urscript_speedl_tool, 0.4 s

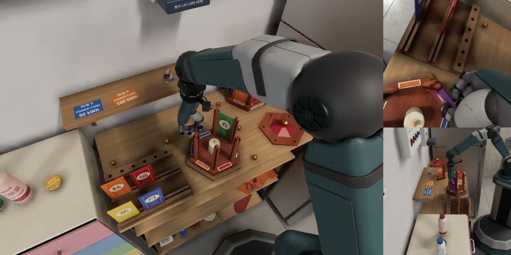R 29 571 427, 60 80 4, -80 60 -5, 0, tips 20 60 114, 23 71 98, 5 73 104. Base. Camera 730, -1 80 60, 100 1 0

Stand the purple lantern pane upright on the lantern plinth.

speedl(in_tool([0.000, 0.018, 0.024, 0.00, 0.00, 0.00]), a=5)
rq_move(255)
set_thumb([0.000, 0.000, 0.000])
set_index([0.000, 0.000, 0.000])
set_middle([0.000, 0.000, 0.000])
set_base([0.000, 0.000, 0.000])
